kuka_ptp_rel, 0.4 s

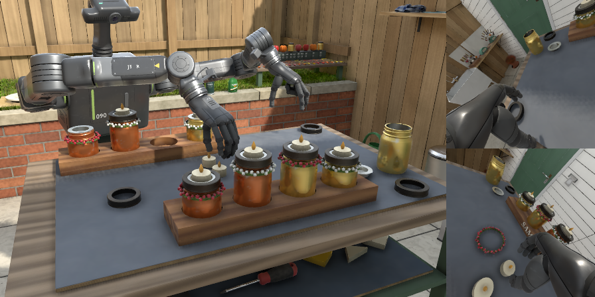R joints 121 6 -98 70 81 -65 52, 634 77 941, 2 1 -100, 95 31 2, 48, tips 15 15 125, 21 78 126, 4 78 126, -12 79 122, -28 81 109. L joints 120 76 -82 107 68 -94 58, 507 444 974, 1 0 -100, -84 -54 -1, 85, tips 15 3 124, 24 -97 126, 6 -97 126, -10 -40 66, -21 -39 59. Torso joints 151. Base. Camera 1361 -455 1290, -75 56 -36, 60 80 0

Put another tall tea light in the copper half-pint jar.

R: PTP_REL {A1 -0.15, A2 -0.01, A3 -0.06, A4 -0.07, A5 0.03, A6 0.05, A7 -0.13}
R: GRIP(48.1)
L: PTP_REL {A1 -2.21, A2 1.27, A3 -4.07, A4 -11.06, A5 -4.75, A6 5.71, A7 -1.08}
L: GRIP(84.5)
